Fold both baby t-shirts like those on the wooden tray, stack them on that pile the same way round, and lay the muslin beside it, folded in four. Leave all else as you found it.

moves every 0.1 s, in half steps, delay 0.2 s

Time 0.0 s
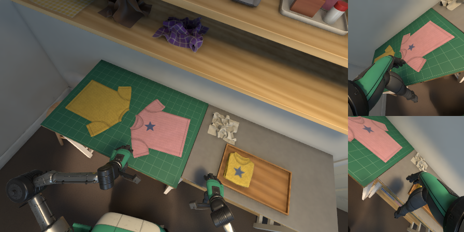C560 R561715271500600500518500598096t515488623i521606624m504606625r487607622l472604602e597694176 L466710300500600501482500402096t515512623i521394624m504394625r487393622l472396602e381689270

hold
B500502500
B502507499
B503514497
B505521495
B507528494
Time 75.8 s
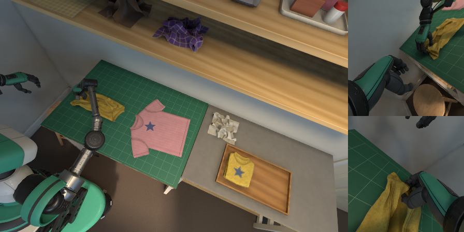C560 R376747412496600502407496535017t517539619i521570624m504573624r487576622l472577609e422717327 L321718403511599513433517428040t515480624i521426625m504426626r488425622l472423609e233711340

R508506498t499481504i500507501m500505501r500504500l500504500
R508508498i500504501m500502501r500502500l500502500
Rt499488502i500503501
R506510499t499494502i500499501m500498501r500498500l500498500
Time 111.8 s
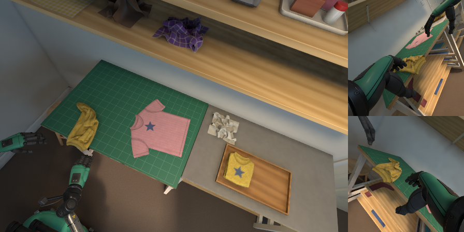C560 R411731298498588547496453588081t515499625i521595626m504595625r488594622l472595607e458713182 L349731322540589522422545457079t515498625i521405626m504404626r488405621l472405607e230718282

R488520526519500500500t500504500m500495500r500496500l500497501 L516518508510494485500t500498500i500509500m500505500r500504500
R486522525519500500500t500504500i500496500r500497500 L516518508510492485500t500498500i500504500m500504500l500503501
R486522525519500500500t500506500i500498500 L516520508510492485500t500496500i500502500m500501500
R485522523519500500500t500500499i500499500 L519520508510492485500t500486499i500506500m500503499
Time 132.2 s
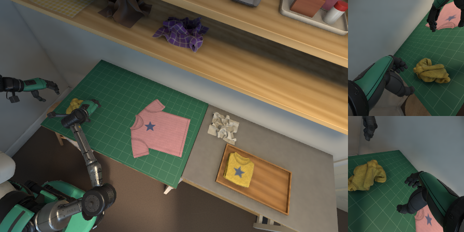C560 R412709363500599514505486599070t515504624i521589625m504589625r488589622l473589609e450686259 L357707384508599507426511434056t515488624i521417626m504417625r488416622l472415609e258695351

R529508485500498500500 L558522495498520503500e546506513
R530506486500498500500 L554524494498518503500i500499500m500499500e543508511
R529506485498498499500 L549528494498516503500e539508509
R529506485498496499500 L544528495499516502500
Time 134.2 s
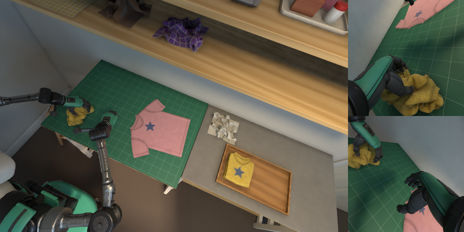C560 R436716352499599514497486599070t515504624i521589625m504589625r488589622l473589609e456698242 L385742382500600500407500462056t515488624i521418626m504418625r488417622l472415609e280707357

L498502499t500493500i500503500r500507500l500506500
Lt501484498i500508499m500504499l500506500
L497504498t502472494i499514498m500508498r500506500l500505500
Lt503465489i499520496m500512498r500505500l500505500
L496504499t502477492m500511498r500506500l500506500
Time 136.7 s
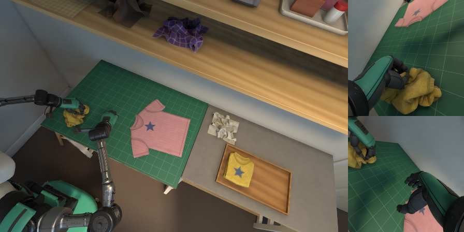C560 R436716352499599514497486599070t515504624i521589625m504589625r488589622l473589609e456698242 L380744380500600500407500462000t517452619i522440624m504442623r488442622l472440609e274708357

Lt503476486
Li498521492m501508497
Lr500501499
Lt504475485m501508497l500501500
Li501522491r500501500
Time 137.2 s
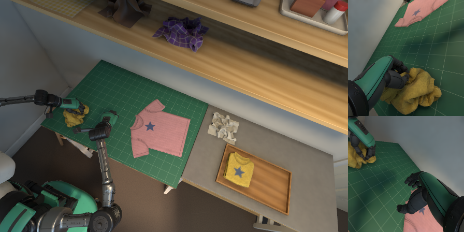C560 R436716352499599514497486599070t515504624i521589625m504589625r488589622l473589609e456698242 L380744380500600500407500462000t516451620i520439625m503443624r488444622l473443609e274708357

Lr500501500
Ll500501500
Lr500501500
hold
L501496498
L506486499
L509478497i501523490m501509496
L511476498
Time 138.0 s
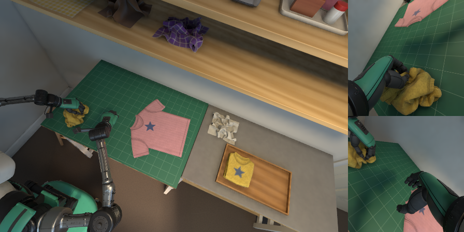C560 R436716352499599514497486599070t515504624i521589625m504589625r488589622l473589609e456698242 L380743380500600500407500462000t516451620i519439625m504443624r488446622l472444609e275708357

L512476496e514484500
L513474499t503476485i492519491r500501500l500501500e513482499
L513474499i491516493m501509496
L511476498i492517492
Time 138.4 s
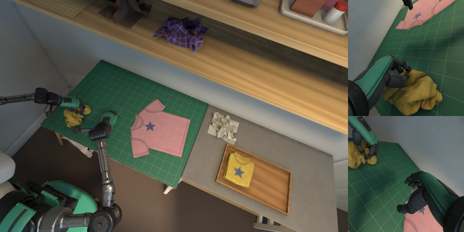C560 R436716352499599514497486599070t515504624i521589625m504589625r488589622l473589609e456698242 L382738379500600500407500462000t517449619i529444624m504443624r488446622l472444609e277706357

L509480497t505477486i495519491
L506486499i494520491m501511495
Lr500501500
Li491518492
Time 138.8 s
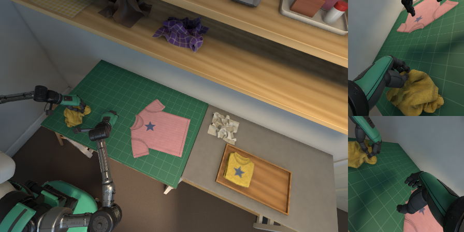C560 R436716352499599514497486599070t515504624i521589625m504589625r488589622l473589609e456698242 L385734379500600500408500462000t516448619i528443625m504442625r488447622l472445609e280703357

Li492519492l500501500
L501496498i495520491
L506488499i499523490
L510478499m501513494
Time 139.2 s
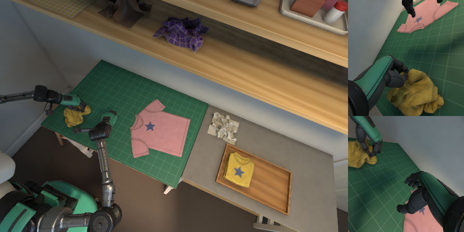C560 R436716352499599514497486599070t515504624i521589625m504589625r488589622l473589609e456698242 L385734379500600500408500462000t513447619i522441626m503441625r488448622l472445609e280703357

L513476499i493518492
L511476498t507478486i497520490
L512476496500502500500
L513474499i494518491r500501500
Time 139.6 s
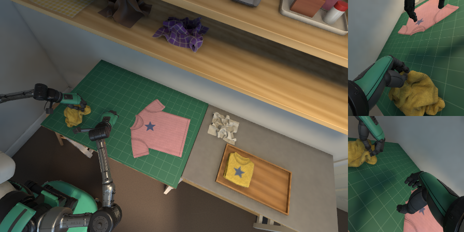C560 R436716352499599514497486599070t515504624i521589625m504589625r488589622l473589609e456698242 L387730379500600500407500462000t514446618i526445625m503439626r488448622l472446609e283701357

L513474499m503516493
L508478498
L504488498t509479487
hold
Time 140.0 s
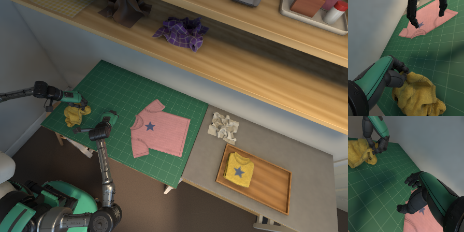C560 R436716352499599514497486599070t515504624i521589625m504589625r488589622l473589609e456698242 L390725378500600500407500463000t511445618i523446624m503437628r488448622l472446609e286699356

L500500500
hold
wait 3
L506490499
L511480498
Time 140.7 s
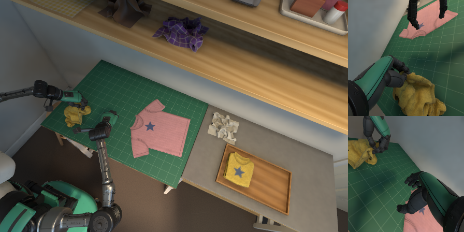C560 R436716352499599514497486599070t515504624i521589625m504589625r488589622l473589609e456698242 L390724378500600500407500463000t511445618i524446624m504437628r488448622l472446609e287699356

R501498498 L512474496
L511474498e513484494
L511474498e516480494
L513474499
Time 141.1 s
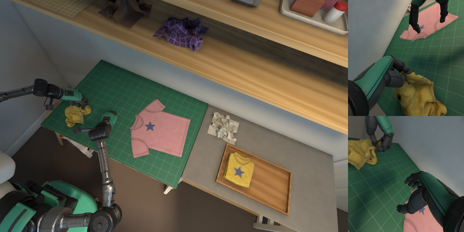C560 R436716352499599514497486599070t515504624i521589625m504589625r488589622l473589609e456698242 L392720378500600500407500463000t511445618i524446624m504437628r488448622l472446609e290697356

L513476499
L511478498
L506486499
L501494498
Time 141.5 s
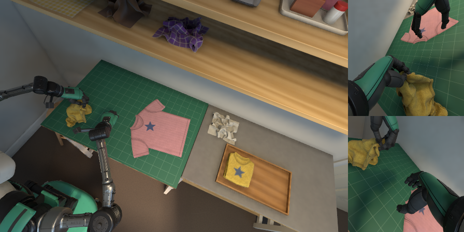C560 R436716352499599514497486599070t515504624i521589625m504589625r488589622l473589609e456698242 L395715378500600500407500463000t511445618i524446624m504437628r488448622l472446609e293694354

hold
hold
hold
hold
hold
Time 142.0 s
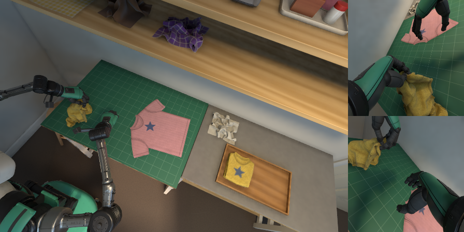C560 R436716352499599514497486599070t515504624i521589625m504589625r488589622l473589609e456698242 L395714378500600500407500463000t511445618i524446624m504437628r488448622l472446609e294693354

hold
L506488499
L510478499
L512474496
L512476496
L511476498
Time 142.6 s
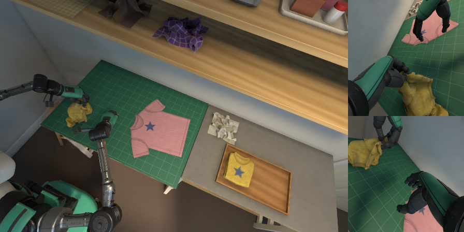C560 R436716352499599514497486599070t515504624i521589625m504589625r488589622l473589609e456698242 L396712378500600500407500463000t511445618i524446624m504437628r488448622l472446609e296692353

L513476499
L513476499
L511476498
L506484499
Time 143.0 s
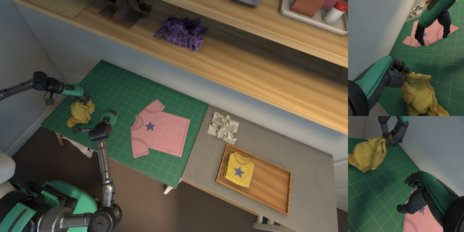C560 R436716352499599514497486599070t515504624i521589625m504589625r488589622l473589609e456698242 L399707377500600500407500463000t511445618i524446624m504437628r488448622l472446609e300690352

hold
hold
hold
hold
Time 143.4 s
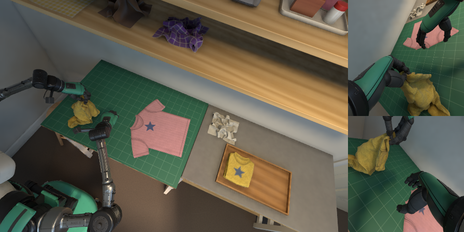C560 R436716352499599514497486599070t515504624i521589625m504589625r488589622l473589609e456698242 L400704377500600500407500463000t511445618i524446624m504437628r488448622l472446609e302688350

hold
hold
hold
hold
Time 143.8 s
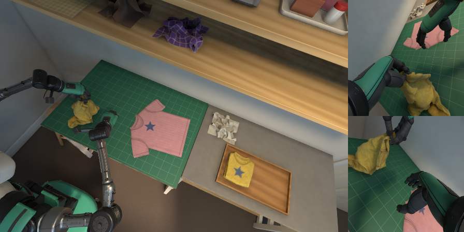C560 R436716352499599514497486599070t515504624i521589625m504589625r488589622l473589609e456698242 L400704377500600500407500463000t511445618i524446624m504437628r488448622l472446609e302688350

hold
hold
hold
hold
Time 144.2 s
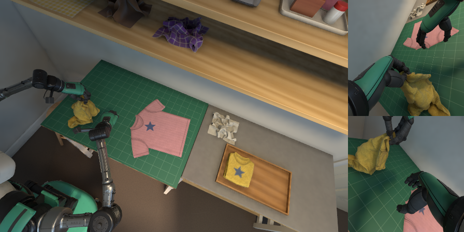C560 R436716352499599514497486599070t515504624i521589625m504589625r488589622l473589609e456698242 L400704377500600500407500463000t511445618i524446624m504437628r488448622l472446609e302688350

hold
hold
hold
hold
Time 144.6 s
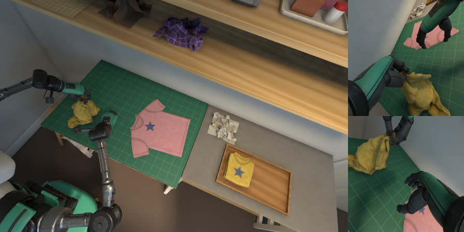C560 R436716352499599514497486599070t515504624i521589625m504589625r488589622l473589609e456698242 L400704377500600500407500463000t511445618i524446624m504437628r488448622l472446609e302688350

hold
hold
hold
hold
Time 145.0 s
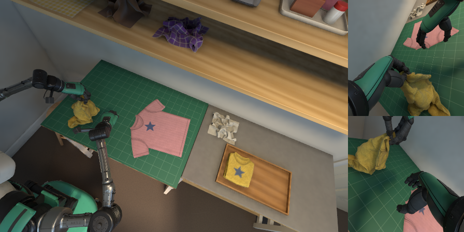C560 R436716352499599514497486599070t515504624i521589625m504589625r488589622l473589609e456698242 L400704377500600500407500463000t511445618i524446624m504437628r488448622l472446609e302688350

hold
hold
hold
hold
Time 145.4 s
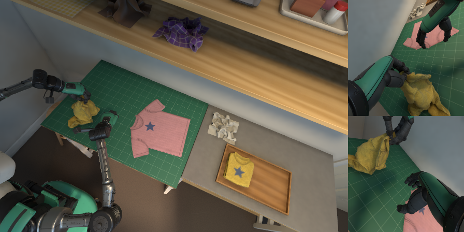C560 R436716352499599514497486599070t515504624i521589625m504589625r488589622l473589609e456698242 L400704377500600500407500463000t511445618i524446624m504437628r488448622l472446609e302688350

hold
R501498496 L501490498501500498500
R503496492503498499500 L501482498
R505494492 L501478496501500496500
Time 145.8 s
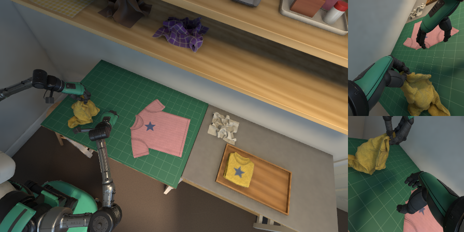C560 R436716352499599514497486599070t515504624i521589625m504589625r488589622l473589609e456698242 L400704377500600500407500463000t511445618i524446624m504437628r488448622l472446609e302688350

R507494490503500499500 L501478496502500494500
R507494490503502499500 L501476498503500495500
R506494487504500501500 L501474498503500495500
R507494485 L501470496502500494500e499482494
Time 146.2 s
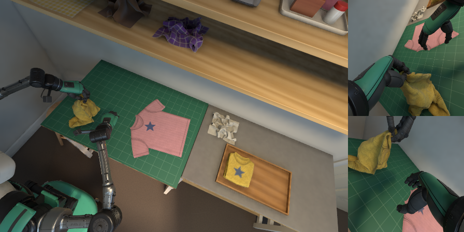C560 R437715350500599516496484599070t515504624i521589625m504589625r488589622l473589609e456699240 L401700377503600501407503463000t511445618i524446624m504437628r488448622l472446609e302687350

R507494485504500501500e499500480 L501468496502500494500
R509492487504500501500e499500480 L502468497502500494500
R510490485504500501500 L503466495503500492500
R508494484504500501500 L502466497504500493500
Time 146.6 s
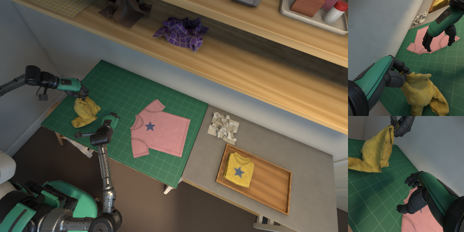C560 R438714348499598519496481598070t515504624i521589625m504589625r488589622l473589609e456700237 L401694377507600502408507463000t511445618i524446624m504437628r488448622l472446609e302684349

R508492484504500501500 L499462497504500493500
R509492482504500501500 L501462496503500492500
R511490483506500499500 L501462496503500492500
R511490483506500499500 L499460497503500492500
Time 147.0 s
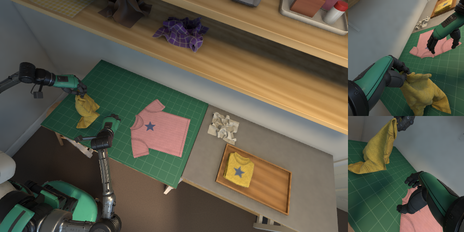C560 R440712345499598522496478597070t515504624i521589625m504589625r488589622l473589609e456702232 L402687376512599505408513463000t511445618i524446624m504437628r488448622l472446609e302682348

R510492480504500501500 L499460497503500492500
R510492480506500502500 L499460497503500492500
R512490482506500502500 L499458497504500493500
R509490482504500501500 L498456499505500492500
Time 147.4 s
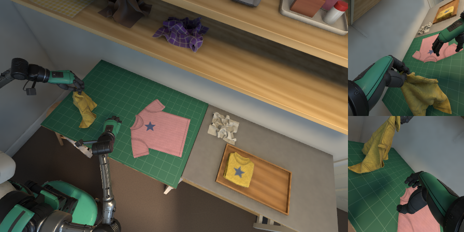C560 R442711341499597526496474597070t515504624i521589625m504589625r488589622l473589609e456704228 L402679376518598506409519463000t511445618i524446624m504437628r488448622l472446609e302680346

R509492482506500499500 L498458499504500491500
R509492482506500499500 L497458501503498492500
R512492482504500501500 L498458499503500492500
R512492482504500501500 L499458497504500493500
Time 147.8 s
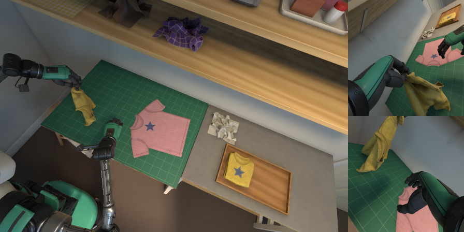C560 R445709337499595530497470595070t515504624i521589625m504589625r488589622l473589609e456707224 L402670376523597509410525464000t511445618i524446624m504437628r488448622l472446609e303678345

R509490482504500501500 L499460497504500493500
R509490482506500502500 L499458497503500492500
R509492482506500502500 L498458499503500492500e503482485
R509492482506498499500 L499460497504500493500
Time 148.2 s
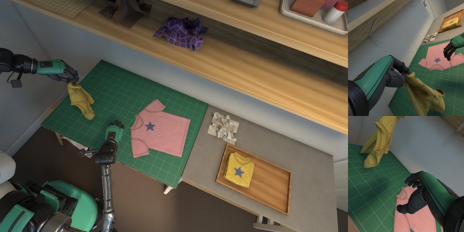C560 R447707334499594534497466594070t515504624i521589625m504589625r488589622l473589609e455709220 L402662376528595511412530464000t511445618i524447624m504437628r488448622l472446609e304675343

R509492482 L499460497504500493500
R508492484504500501500 L501462496503500492500
R508494484 L501462496503500492500
R507494485504500501500 L501462496504500493500
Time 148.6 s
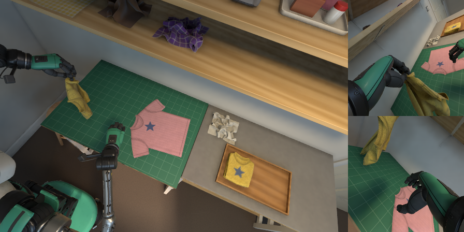C560 R449706331499593537496463593070t515504624i521589625m504589625r488589622l473589609e454712217 L402655377532594513413535464000t511445618i524447624m504437628r488448622l472446609e305672340

R508492484504500501500 L500462493504502493500
R507492485504500501500 L501464491m501518491l500501500
R506494487 L500464493503500495500
R506496487503500499500 L501464491504500493500t509478486
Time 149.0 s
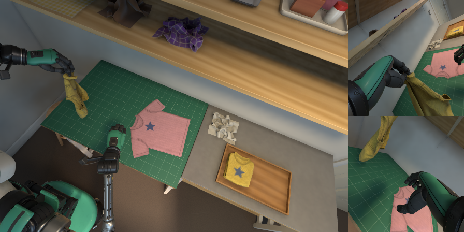C560 R451704328499592540496460592070t515504624i521589625m504589625r488589622l473589609e453714214 L402650378536592514415539465000t511446618i523448624m504437628r488448622l472446609e307670338

R506496487503500499500 L500466488
R502496489 L500472488505502496500r500501500
Lt510476485
hold
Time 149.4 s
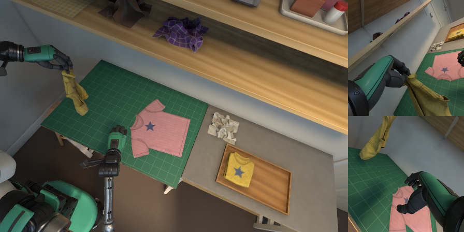C560 R452704327499591542496458591070t515504624i521589625m504589625r488589622l473589609e452715213 L402646378538591514416541465000t510447619i523450623m503438628r488448622l472447609e309668335

hold
hold
hold
R500498493 L500484486
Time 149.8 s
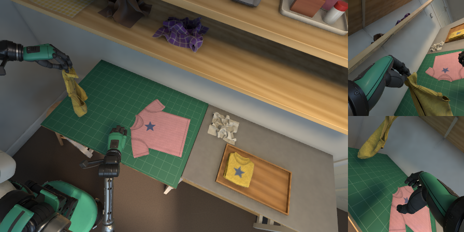C560 R452703326499591542496458591070t515504624i521589625m504589625r488589622l473589609e452715213 L402645378538591515416541465000t509448619i523451623m503438628r488449622l472447609e309668335

Lt510475484
R500498493
hold
hold
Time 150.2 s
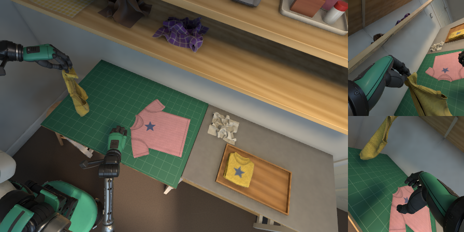C560 R452704326499591542496458591070t515504624i521589625m504589625r488589622l473589609e452715212 L402645378538591515416541465000t509448619i523451623m503438628r488449622l472447609e309668335

hold
hold
L500484488
hold
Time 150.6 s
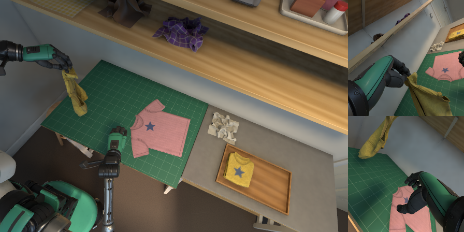C560 R452704326499591542496458591070t515504624i521589625m504589625r488589622l473589609e452715212 L402645378538591515416541465000t509448619i523451623m503438628r488449622l472447609e309668335

hold
hold
hold
hold
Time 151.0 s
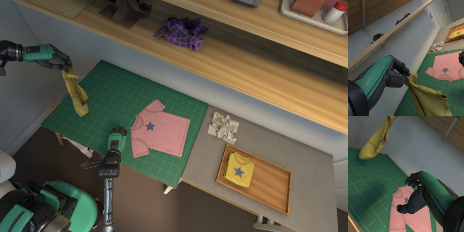C560 R452704326499591542496458591070t515504624i521589625m504589625r488589622l473589609e452715212 L402645378538591515416541465000t509448619i523451623m503438628r488449622l472447609e309668335

hold
hold
hold
hold
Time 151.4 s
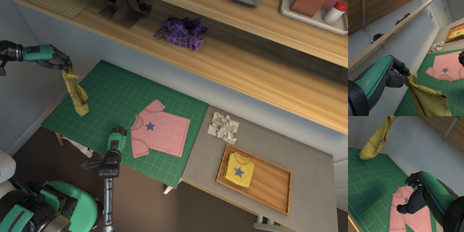C560 R452704326499591542496458591070t515504624i521589625m504589625r488589622l473589609e452715212 L402645378538591515416541465000t509448619i523451623m503438628r488449622l472447609e309668335

hold
hold
R502498494 L486484496
R504498493 L472484506
R504498493 L462484514
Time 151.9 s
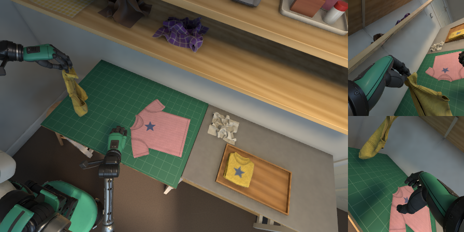C560 R452704326499591542496458591070t515504624i521589625m504589625r488589622l473589609e452715212 L402645378538591515416541465000t509448619i523451623m503438628r488449622l472447609e309668335

R504498493 L461486515
R507500493499500502500 L456482517
R507498493497500501500 L455484518504502498500
R506498494 L454490520e459506516
